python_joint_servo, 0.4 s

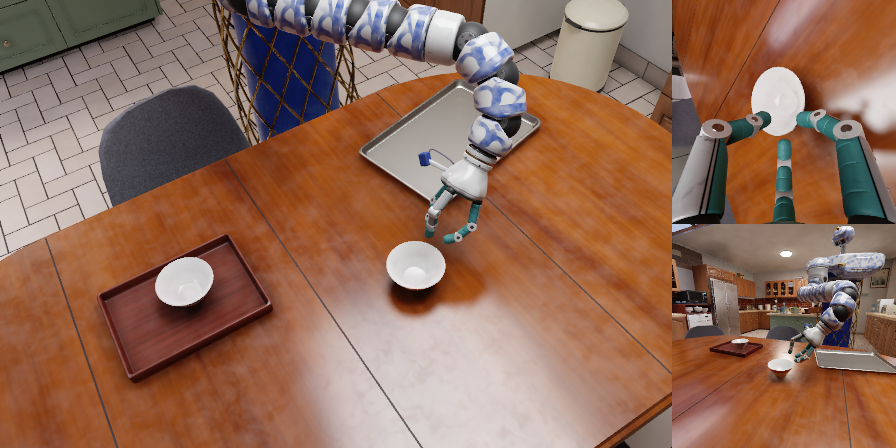R joints 26 27 -30 1 -48 -35 -72, 883 -163 101, 14 -65 -75, -16 73 -66, 34, tips 0 -25 146, 21 13 146, -21 13 146. Torso joints 512. Camera 1448 -649 1027, -58 27 -77, 51 86 -7
arm.servo_j([0.451, 0.466, -0.530, 0.016, -0.831, -0.604, -1.253])
arm.gripper.move(0.034)
arm.move_thumb(0.000, -0.025, 0.146)
arm.move_index(0.021, 0.013, 0.146)
arm.move_middle(-0.021, 0.013, 0.146)
torso.move(0.512)

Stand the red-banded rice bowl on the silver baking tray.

arm.servo_j([0.438, 0.464, -0.524, 0.016, -0.835, -0.600, -1.252])
arm.move_thumb(0.000, -0.026, 0.146)
